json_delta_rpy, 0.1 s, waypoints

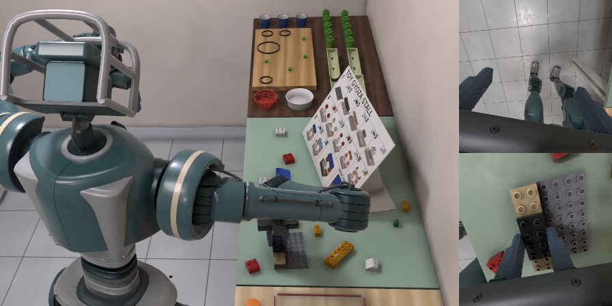R 335 -295 49, 1 0 -100, 41 -91 0, 31. L 428 213 353, 0 0 -100, 0 -100 0, 110. Base. Camera -623 -616 1257, 69 32 -65, 38 -92 -6

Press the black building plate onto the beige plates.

{"right": {"position": {"x": 0.4, "y": -0.2, "z": -0.4}, "grip": 0.00}, "left": {"position": {"x": 0.1, "y": 0.2, "z": 0.4}}, "base": {"forward": 0.3, "left": 0.1, "turn_left": 0.0}}
